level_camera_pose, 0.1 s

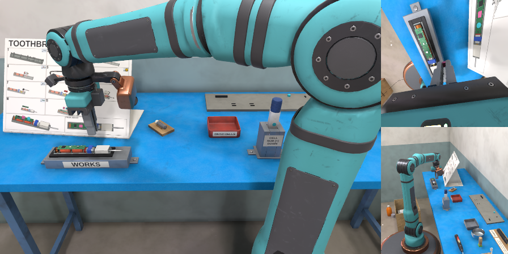R -267 375 598, 0 100 1, 2 -1 100, 8. Camera 460, 0 53 85, 100 0 0
R433594400500600501502499600008

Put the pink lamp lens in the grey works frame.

R423594393500600500500500600000
